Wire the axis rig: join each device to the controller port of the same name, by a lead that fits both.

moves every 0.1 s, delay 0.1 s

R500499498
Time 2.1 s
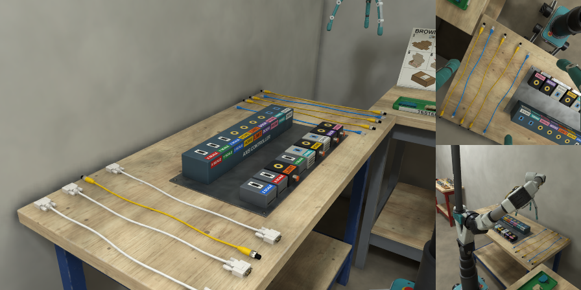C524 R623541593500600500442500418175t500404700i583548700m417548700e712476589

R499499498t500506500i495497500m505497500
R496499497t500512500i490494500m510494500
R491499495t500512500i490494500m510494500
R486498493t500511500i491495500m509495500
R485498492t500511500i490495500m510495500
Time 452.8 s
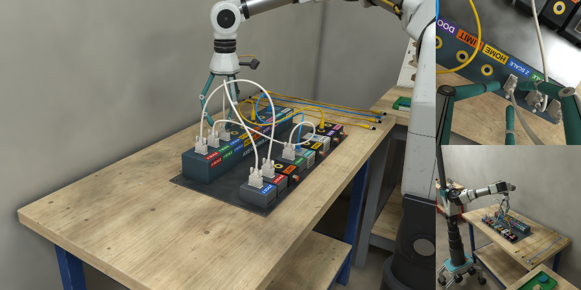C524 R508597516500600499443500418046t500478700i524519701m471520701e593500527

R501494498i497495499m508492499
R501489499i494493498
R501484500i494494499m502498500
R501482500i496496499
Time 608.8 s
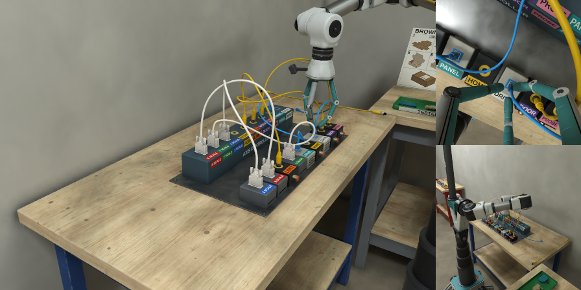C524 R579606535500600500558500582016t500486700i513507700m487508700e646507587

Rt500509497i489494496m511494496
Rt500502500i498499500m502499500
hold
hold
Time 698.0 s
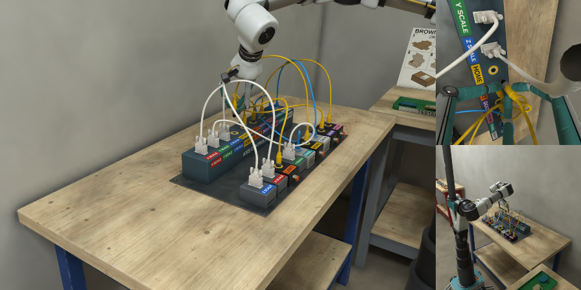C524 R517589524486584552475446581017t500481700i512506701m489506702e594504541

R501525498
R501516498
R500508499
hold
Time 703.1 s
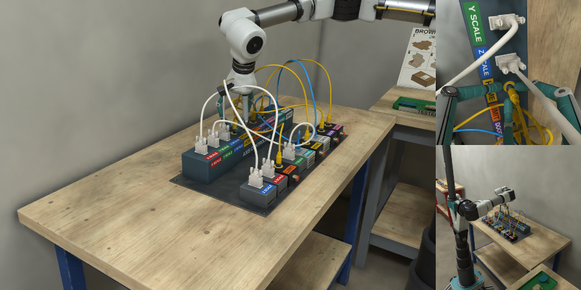C524 R517603524494594534471466589027t500480700i517510699m483510699e595516546

hold
hold
Ri499499500
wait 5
R501498499499500503500
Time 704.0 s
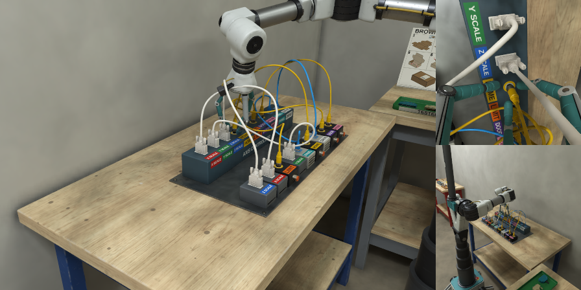C524 R517603523494594534471466590033t500477700i520511699m480512700e595516546

R502498500497500506500
R503497502495500511500
R504496503493500515500
R504494505489499515500
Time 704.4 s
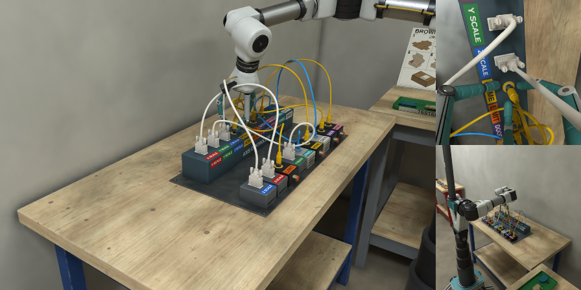C524 R517603524487594531473467591033t500477700i520511699m480512700e597515550

R503492506485499512500
R501490508482498506500
R499488510480497502500
R497488510480496498500
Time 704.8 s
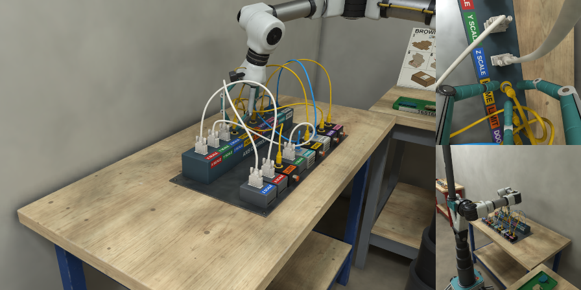C524 R517601525476596516475478595033t500477700i520511699m480512700e607516562

R497488509482496495500
R495491506488497489500
R495494502495499484500
R495497498501499482500
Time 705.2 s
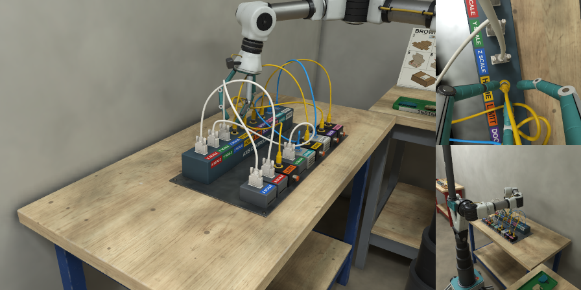C524 R516598527482598497471497596033t500477700i520511699m480511700e611520567

R495497496503500484500
R497497497503500488500
Rm501501500
hold
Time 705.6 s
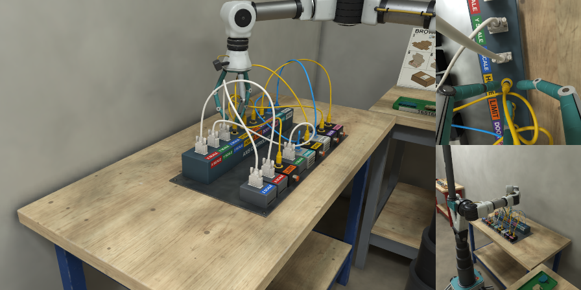C524 R516597527499600499471500596033t500477700i520511699m480511700e602520557

R501499499
hold
hold
R501499497t500502499m501499499
R501500496t500507500i495497500m506496500
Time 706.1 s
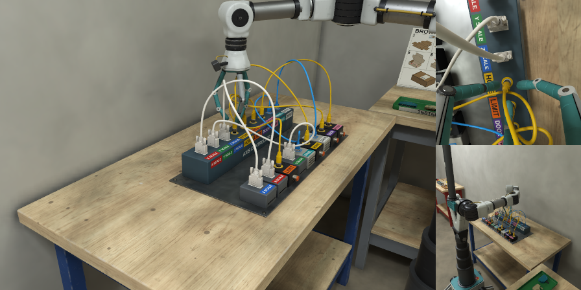C524 R516597527500600500471500596032t500478700i520511699m481512700e601520556

R501500495t500512500i490494500m510494500
R501500495t500510500i490494500m509495500
Rt500505498i493496498m507496498
R501499497t500517493i479488490m521488490
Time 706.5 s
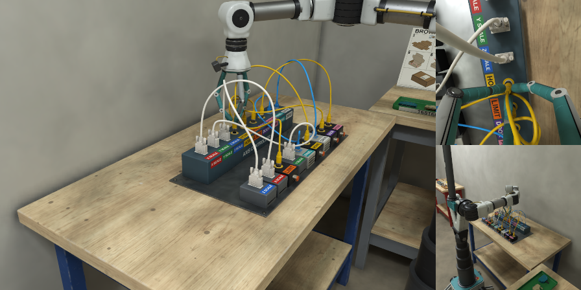C524 R516598526500600500471500596009t500489699i510506699m490505699e601520555

Rt500520492i477487489m524486489
Rt500520493i476486489m524486489
Rt500520492i474485487m525485487
Ri475486488m523486488
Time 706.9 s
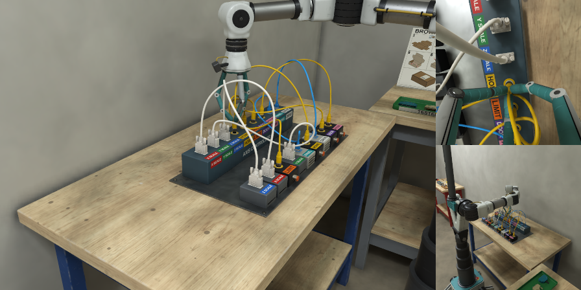C524 R516598526500600500471500596002t500493698i508505698m494504698e601520555

Rt500517493i477487489m521487489
Rt500516494i478488490m520488490
Rt500515495i479488491m519489491
Ri480489491m518489491
Rt500514495m518489492
Rt500513495i482490492m516490492
Rt500509497i487493495m511493495
R501501499t500508497i488493495
R501504499m510493496
R501508499t500508497i489493495m510494496
R500511499i488493495m510493496
R500515499t500510497i486492495m512492495
R500517499t500513495i483490493m515491493
